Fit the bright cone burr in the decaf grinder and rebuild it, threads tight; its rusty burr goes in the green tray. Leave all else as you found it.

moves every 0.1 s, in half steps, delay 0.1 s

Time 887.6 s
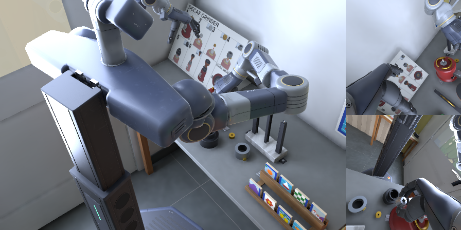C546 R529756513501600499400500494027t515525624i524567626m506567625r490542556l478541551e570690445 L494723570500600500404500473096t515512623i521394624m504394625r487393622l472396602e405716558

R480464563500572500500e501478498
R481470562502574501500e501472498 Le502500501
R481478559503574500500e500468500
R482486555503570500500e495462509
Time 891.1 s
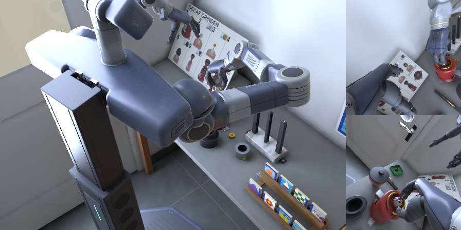C546 R526753528500600499427500568031t514523624i524569625m506570625r490542557l478540552e571681442 L494723570500600500404500473096t515512623i521394624m504394625r487393622l472396602e405716558

R543528419500518500500t501500500e517498416
R540562422500518500500r500497504e512518425
R534580435500518500500r500498504l500500504e507534444
R525594450500518500500e505542463
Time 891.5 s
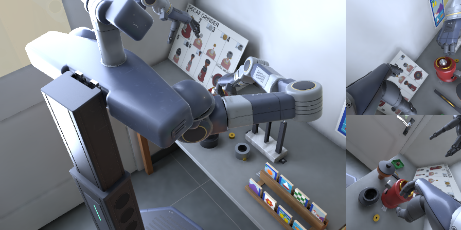C546 R535764512500600500437500578032t515523624i524570625m506570625r490540563l479539557e573683425 L494723570500600500404500473096t515512623i521394624m504394625r487393622l472396602e405716558

R518600465500518500500r500500502e501548480
R512606476500514500500r500500502e498556496
R507602485500512500500
R502582491
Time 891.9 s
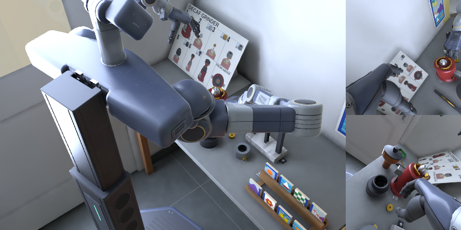C546 R538787507499600499446500584032t515523624i524570625m506570625r490540565l479539559e573695423 L494723570500600500404500473096t515512623i521394624m504394625r487393622l472396602e405716558

R498556496
R498528499501502498500
hold
hold
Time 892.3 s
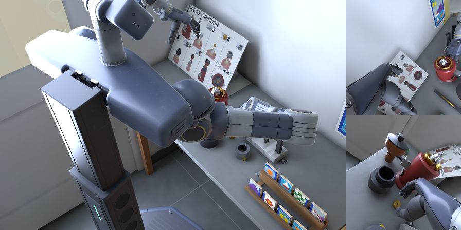C546 R538795506500600500448500585032t515523624i524570625m506570625r490540566l479539559e572701423 L494723570500600500404500473096t515512623i521394624m504394625r487393622l472396602e405716558

hold
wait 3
R498496499
hold
hold
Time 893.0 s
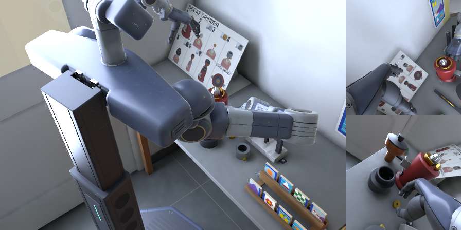C546 R538794506500600500448500585032t515523624i524570625m506570625r490540566l479539559e572701423 L494723570500600500404500473096t515512623i521394624m504394625r487393622l472396602e405716558

hold
R500518500
R502536501e494528508
R500538500e492532509
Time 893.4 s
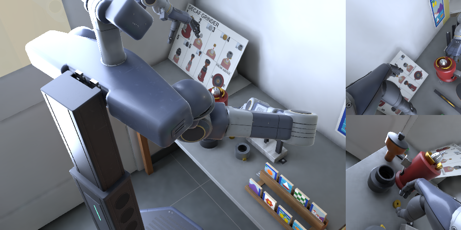C546 R538798507500600500448500585032t515523624i524570625m506570625r490540566l479539559e571704424 L494723570500600500404500473096t515512623i521394624m504394625r487393622l472396602e405716558

R500528500t500504500i500496500m500496500
R498516499m500495500
R498506499t500504500i500496500m500495500
Rt500504500i500495500m500495500
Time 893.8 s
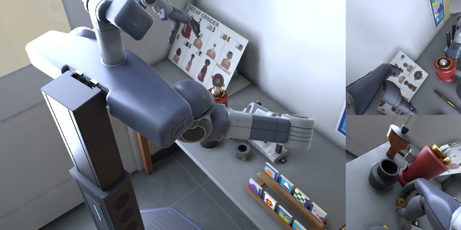C546 R538803507500600500448500585024t515527624i524566625m506566625r490540566l479539559e570707424 L494723570500600500404500473096t515512623i521394624m504394625r487393622l472396602e405716558

Rt500504500m500495500
Rt500504500i500495500m500495500
R500500497t500501500i500499500m500499500
Rt500505498i499498499m500498498
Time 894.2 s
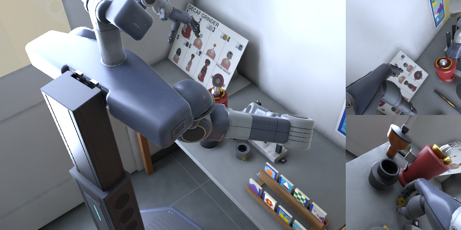C546 R538803507500600500448500585020t515528625i524563626m507563626r490540566l479539559e570708424 L494723570500600500404500473096t515512623i521394624m504394625r487393622l472396602e405716558

Rt500510497i499497498m500496497r500500498l500501498e493522487
Rt501512497i499495499m499494498r500500497l501500497e486542473
R498498499t501511497r500500497l501501497e479554465
Rr500500497l501501498e474560469
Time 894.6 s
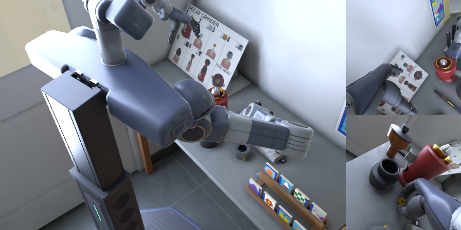C546 R538803507500600500448500585018t515530624i524563626m506562625r490540563l479539556e568715419 L494723570500600500404500473096t515512623i521394624m504394625r487393622l472396602e405716558

Rt501510498i499495498r500500497l500500498e469562472
Rr500500497l500500498e468556476
hold
Rt501510497r500501497l500501498e493512499
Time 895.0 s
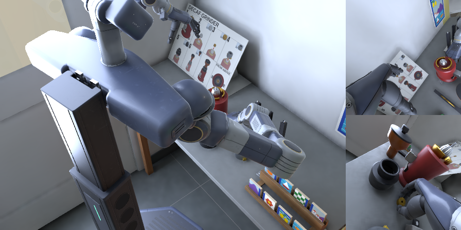C546 R538803507500600500448500585018t515530624i523562625m506562626r490540560l479540554e562725414 L494723570500600500404500473096t515512623i521394624m504394625r487393622l472396602e405716558

hold
hold
R498482499r499501499l500501498
R498462499
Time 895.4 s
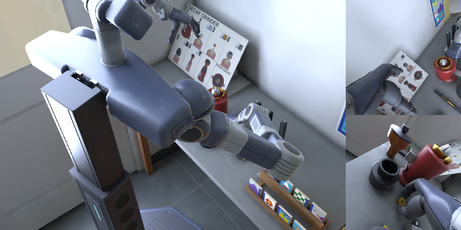C546 R538801507500600500448500585018t515530624i523562625m506562626r490541557l478541552e562725413 L494723570500600500404500473096t515512623i521394624m504394625r487393622l472396602e405716558

R500438500500496500500
R499420502500494500500r500501499
R495406506500488500500e525452510
R491402511500482500500e525448520
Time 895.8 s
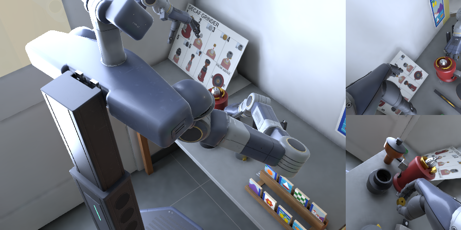C546 R538783508500600500442500581018t515530624i523562625m506562626r490542556l478542551e566717413 L494723570500600500404500473096t515512623i521394624m504394625r487393622l472396602e405716558

R487402516499474502500e522452533
R484404520499468502500
R479408529500462500500
R477412538500456500500
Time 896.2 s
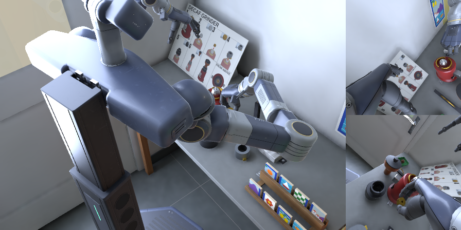C546 R535764512500600500426500567017t515530624i523562625m506562626r490542556l478542551e570708422 L494723570500600500404500473096t515512623i521394624m504394625r487393622l472396602e405716558

R471422549500448500500e502460599
R463434558500444500500
R457452568498440499500
R456474567500440500500
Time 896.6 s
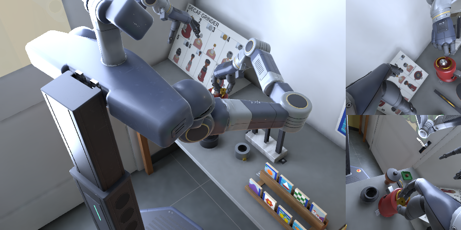C546 R528750525501600499405501531018t515530624i523562625m506562626r490542556l478542551e568700446 L494723570500600500404500473096t515512623i521394624m504394625r487393622l472396602e405716558

R467500548500456500500
R484518520500476500500t500510498r500501499
R496516502e491500518
R501506496
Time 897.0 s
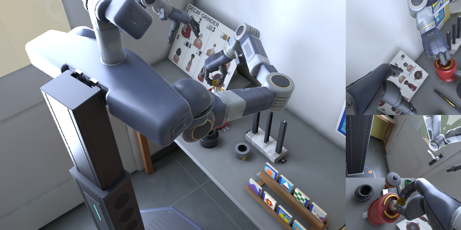C546 R523752532500600499400500509018t515530624i523562625m506562626r490543556l478542551e562700458 L494723570500600500404500473096t515512623i521394624m504394625r487393622l472396602e405716558

hold
hold
R500502500
R501506498
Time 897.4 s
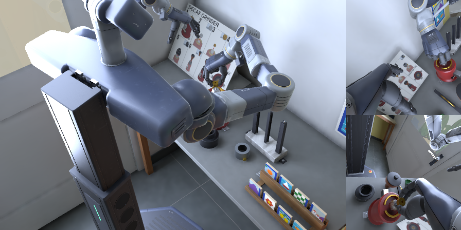C546 R523753532500600499400500510018t515530624i523562625m506562626r490543556l478542551e562700458 L494723570500600500404500473096t515512623i521394624m504394625r487393622l472396602e405716558

R500512497
R501516496
R500516497
R500514497
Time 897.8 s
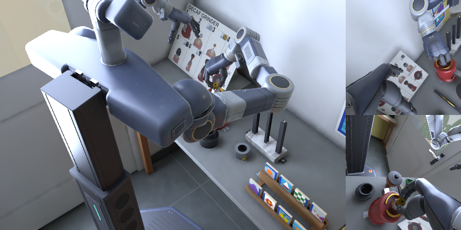C546 R524756532500600499400500510017t515530624i523562625m506562625r490543556l478542551e562702458 L494723570500600500404500473096t515512623i521394624m504394625r487393622l472396602e405716558

hold
hold
R500502500500546500500t500512496i499494498m500494497
R500502500500590500500t500514495e535504425
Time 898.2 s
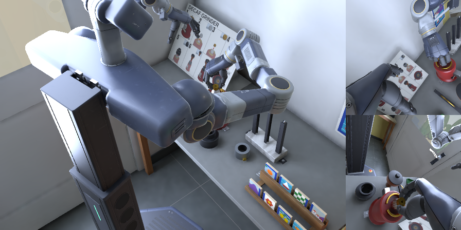C546 R524756532500600499405501532017t515530624i524562625m506561625r490543556l478542551e564703455 L494723570500600500404500473096t515512623i521394624m504394625r487393622l472396602e405716558

R500500497502600501500
R500500497502592501500e525478443
R500500500500584500500i499493498m500493497
R500500500501576498500
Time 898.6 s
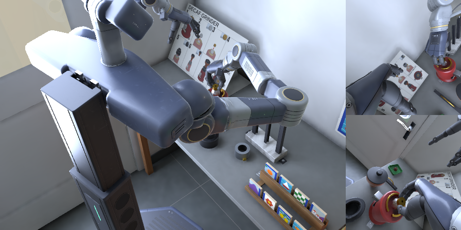C546 R524757532500600499445501583017t514530624i524562625m506562625r490543556l478542551e570698442 L494723570500600500404500473096t515512623i521394624m504394625r487393622l472396602e405716558

R498500499500572500500e507474488
R500500497500570500500
R500500497500570500500
R498500499500572500500t503514496
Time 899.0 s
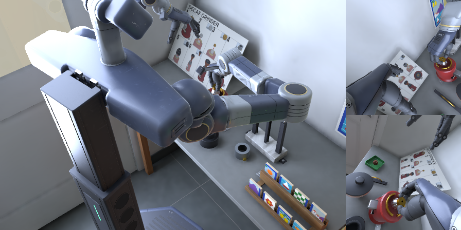C546 R523757532500600499487501599017t513530623i524561625m506562625r490543556l478542551e570694441 L494723570500600500404500473096t515512623i521394624m504394625r487393622l472396602e405716558

R498500499502576501500
R498500499503588500500e479522555
R500500500500602500500
R500500500500608500500e450524593
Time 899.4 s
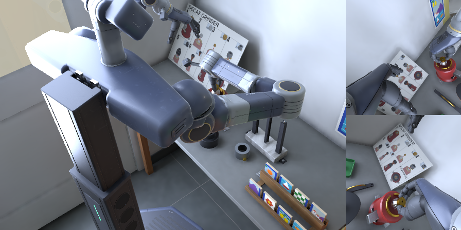C546 R524757532499600500559501581017t514530624i524561625m506562625r490543556l478542551e566699452 L494723570500600500404500473096t515512623i521394624m504394625r487393622l472396602e405716558

R498500499498604499500t502511497i499496499m500495498
R498500499498568499500t501504499i500499499m500498499
R498500499498528499500t500499500i500501500m500501500
R500500497500496500500t501498500i500502500m500502500
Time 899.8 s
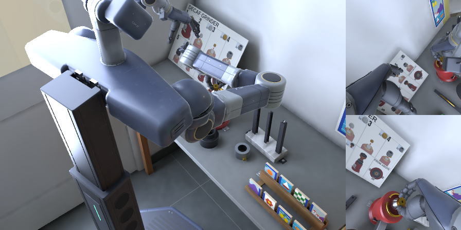C546 R523757532500600500586500551019t513528624i524562624m506563625r490543556l478542551e558703464 L494723570500600500404500473096t515512623i521394624m504394625r487393622l472396602e405716558

R498502496500470500500t501497500i500504500m500503500e516490480
R500502497498436499500t501497500i500504500m500503500
R500500497497408500500t500498500e548474425
R500498497499398502500i500502500m500503500r500499501l500499501
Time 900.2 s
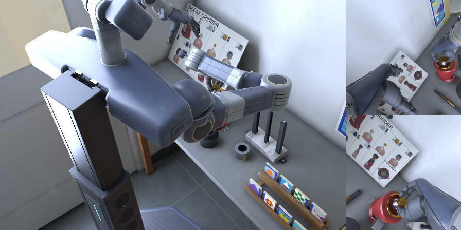C546 R523757532500600499548501588026t514525624i524566625m506566625r490543556l478542551e564700455 L494723570500600500404500473096t515512623i521394624m504394625r487393622l472396602e405716558

R498498496502398501500t501500500i500502500r500499502e536468424
R500498497502408501500t501499500m500502500r500500505l501498505e527458442
R501498498502422501500t501499501i500502501r500499504
R501498498500432503500r500499507l500499503
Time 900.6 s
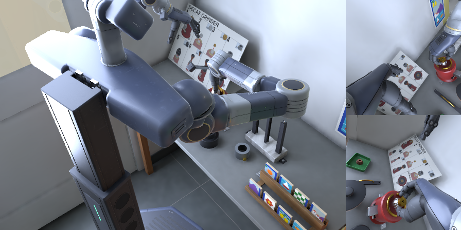C546 R523757532500600499492501600029t515525624i524568625m506569625r490542560l479540555e570692443 L494723570500600500404500473096t515512623i521394624m504394625r487393622l472396602e405716558

R501498498500434503500l501499503
R502498501502434501500r500499504
R500498500502432501500r500500502l500500502
R498498499502426501500r500500501l500500502e485570516
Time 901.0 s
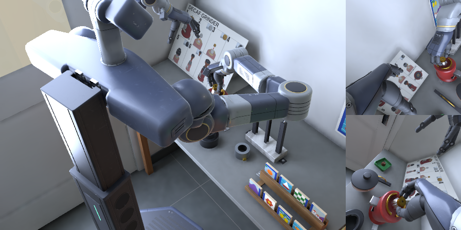C546 R524757532500600499445501584030t515524625i524569626m506569625r490540565l479539558e570695441 L494723570500600500404500473096t515512623i521394624m504394625r487393622l472396602e405716558

R498498499500416500500
R498500496500406500500
R498500499500398500500
R498500499500394500500
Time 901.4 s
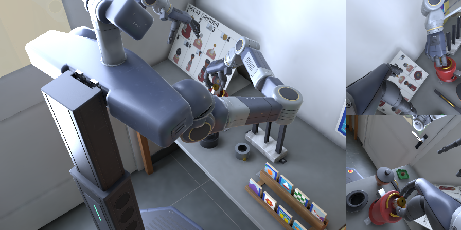C546 R524757532500600499405500531030t515524625i524569626m506569625r490540566l479539559e564705453 L494723570500600500404500473096t515512623i521394624m504394625r487393622l472396602e405716558

R498498499501392498500e447476601
R498498499501390498500t500506500i500494500m500496501e437460601
R500498497500390497500
R500498497500406497500t500506500i500494500m500495500
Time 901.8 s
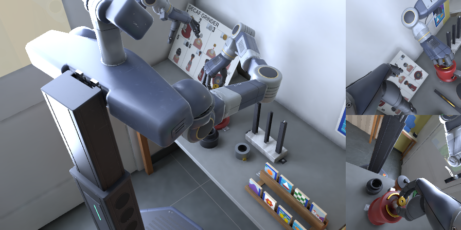C546 R523757532500600500417500444022t515528625i524564626m506565626r490540566l479539559e551699473 L494723570500600500404500473096t515512623i521394624m504394625r487393622l472396602e405716558

R500498497498446499500t500500499i500494500m500494500
Ri500494500m500494500
R503498497i499499499m500494499
Rt500501500i499500499m500494499
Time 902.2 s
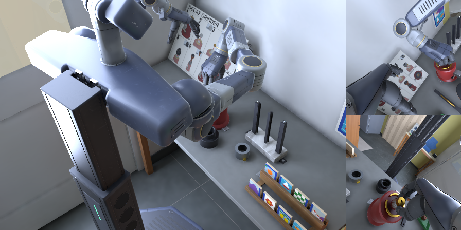C546 R523757532500600499426499433020t515526624i524562626m506560626r490540566l479539559e546698479 L494723570500600500404500473096t515512623i521394624m504394625r487393622l472396602e405716558

R503500497501514498500t500504500i499494499m500498499e509494495
R501500498501554498500t501510498i499491498m500496498r500500498l500501498
R504500498501592498500t501515496i499489497m500494496r500500497l501500497
R504500498501610498500t502516495i498489496m500492496l501500497e573524407
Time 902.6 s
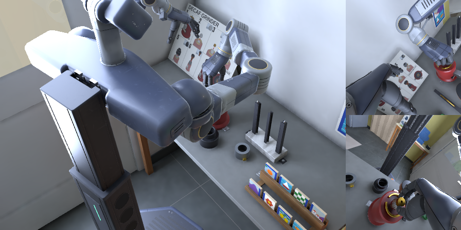C546 R523757532500600499407500463017t514528624i524560626m506559625r490540564l479539557e554700471 L494723570500600500404500473096t515512623i521394624m504394625r487393622l472396602e405716558

R503498497501614498500i498490497r500500497l501501497
R503498497502614501500r500500497l500500498e557514397
R503498497502610501500t504515496r500500497l500500498
R501498496502600501500r500500497l500500498e534490422
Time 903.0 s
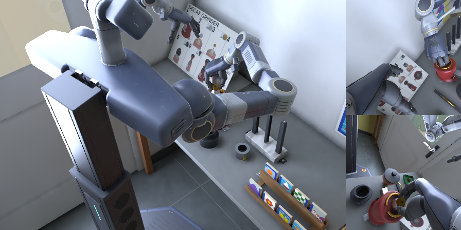C546 R523757532501600499414501551016t514528624i525560626m506559625r490540560l479539554e566702450 L494723570500600500404500473096t515512623i521394624m504394625r487393622l472396602e405716558

R499498494502590501500e528462443
R499498494500580500500r500501497l500501498
R499498494500574500500
R498498493500570500500e506470489
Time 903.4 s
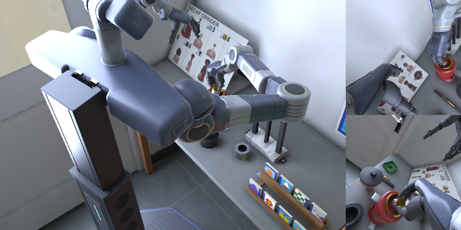C546 R524757532500600499451501587016t514528624i525560626m506559625r490541557l479540552e570693441 L494723570500600500404500473096t515512623i521394624m504394625r487393622l472396602e405716558

R497498495501568498500t505515496r499501499l500501499
R495498493503568500500
R495498493502570501500
R494498495500574500500r500501499l500501500
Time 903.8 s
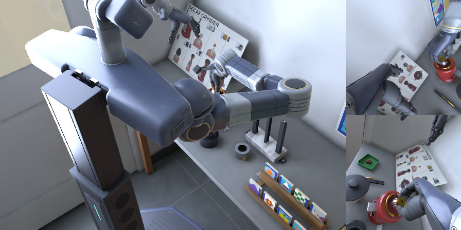C546 R524757532499600499507501600016t515528624i525560626m506559625r490542557l478541551e570692443 L494724570500600500404500473096t515512623i521394624m504394625r487393622l472396602e405716558

R493498497500586500500
R493498497500598500500e468526574
R494498498501606498500e454520592
R493496499501606498500t504512497i498491497m499494497
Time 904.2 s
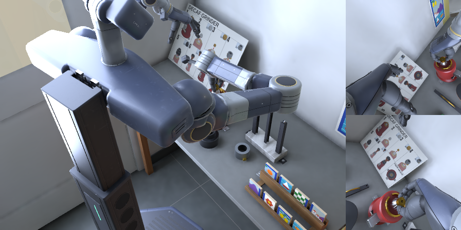C546 R524757532499600500572501569016t515528624i525560626m506559625r490543556l478542551e564698457 L494723570500600500404500473096t515512623i521394624m504394625r487393622l472396602e405716558

R493496499501574498500t501505499i499497499m500498499
R493498499500532500500t500499500i500501500m500501500
R494498498500496500500t501498500i500502500m501502500
R496498499502472501500t501497500i500503500m500502500e515488481
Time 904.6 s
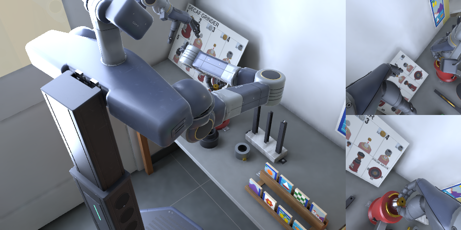C546 R524757532500600500585501553020t514527624i525562626m506562626r490543556l478542551e558701464 L494723570500600500404500473096t515512623i521394624m504394625r487393622l472396602e405716558

R496498499502440501500t500496500i500504500m500503500
R497500497500410500500t500496500i500508499m500507499r500498503l500500502e546476427
R500500497500398500500t500499500i499506499m500507499r500498506l501498505
R501498496500398500500m500505499r500498506l500499503e537470422
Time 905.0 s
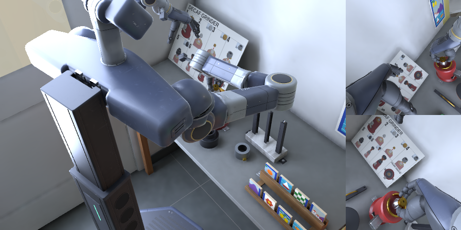C546 R523757532500600499541501591031t514523624i524569625m506569625r490541559l478541553e567696451 L494723570500600500404500473096t515512623i521394624m504394625r487393622l472396602e405716558

R501498496502410501500i499500500m500501500r500500502l501498505e527454442
R501498498502424501500m500499500r500500502
R501498498502432501500r500500502
R501498498502436501500l500500502
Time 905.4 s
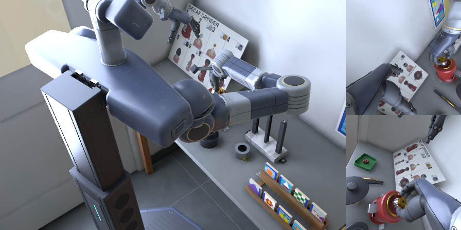C546 R523757532500600499476501597031t515524624i523569625m506570625r490540564l479539558e570689442 L494723570500600500404500473096t515512623i521394624m504394625r487393622l472396602e405716558

R501498498502438501500r500500502
R500498500500436500500r500500502
R498498499500432500500r500500502e490562512
R498498499500422500500
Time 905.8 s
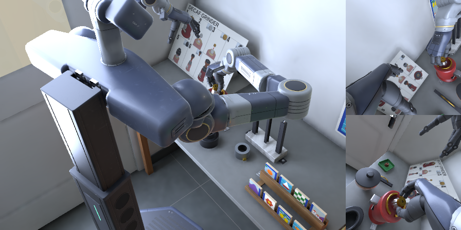C546 R523757532501600499438501579031t515524624i523569625m506570625r490540566l478539559e570696442 L494723570500600500404500473096t515512623i521394624m504394625r487393622l472396602e405716558

R500500497500412500500
R498500499500402500500
R497500497500394500500
R497500497500392500500e448490599
